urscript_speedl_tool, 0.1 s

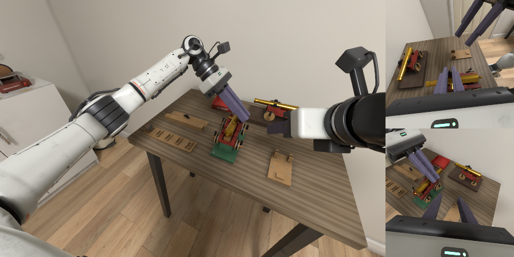R 232 249 303, 4 68 73, 100 0 -5, 50. L 166 277 409, 66 67 -34, -46 1 -89, 13. Base. Head 22 39. Camera 389, 0 63 78, 100 0 0

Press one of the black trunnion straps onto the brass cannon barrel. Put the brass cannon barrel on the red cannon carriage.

speedl(in_tool([0.000, 0.000, 0.000, 0.00, 0.00, 0.00]), a=5) # right
rq_move(156) # right
speedl(in_tool([-0.007, -0.007, 0.002, 0.02, 0.00, 0.02]), a=5) # left
rq_move(255) # left
set_base([0.000, 0.000, 0.00])
set_head([0.00, 0.00])
